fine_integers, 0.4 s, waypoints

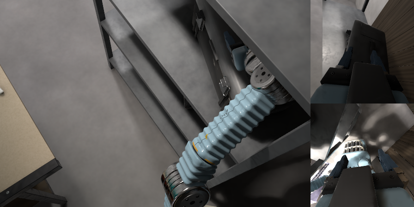R 424 -203 942, 0 0 -100, 0 -100 0, 94. L 648 161 1049, 82 23 -52, 40 -88 25, 57. Camera 163 320 1743, 34 3 -94, 17 -98 3
42444,-20333,94242,-31399,11,28,9400,64799,16141,104904,26194,7620,15341,5718

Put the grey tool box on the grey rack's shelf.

42463,-20310,94254,-31407,10,25,9400,62351,23822,102508,26177,7662,15291,6416
